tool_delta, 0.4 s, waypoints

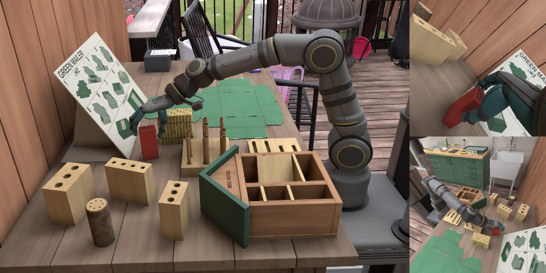R -173 478 886, -30 95 -7, -92 -31 -24, 55, tips 12 4 105, 18 71 105, 3 72 106. Base. Camera 1400, -2 49 87, 100 3 0

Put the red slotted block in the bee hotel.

R500501497508500499503t501500500i500503500m500503500
